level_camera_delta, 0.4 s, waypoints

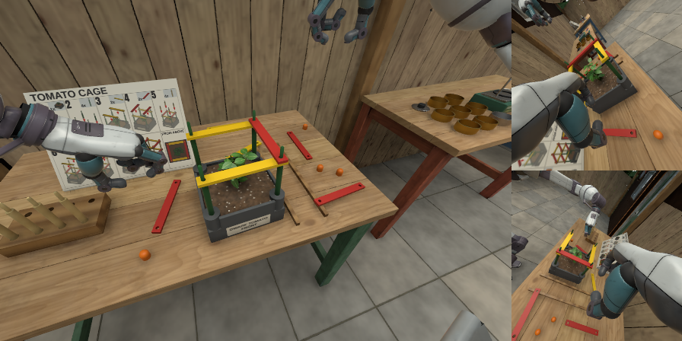R 181 101 532, -1 100 -1, -98 -1 -22, 24, tips 24 28 133, 25 89 135, 9 55 92. L -259 316 306, -1 98 17, -90 7 -43, 23, tips 24 -28 133, 25 -89 135, 9 -54 93. Base. Head -32 43. Camera 494, 0 68 73, 100 0 0

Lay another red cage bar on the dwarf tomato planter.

R500500501500500499499t500500500i500500499m500500500 L493637571510552506501i500499500m500500500 B500500500 E501500
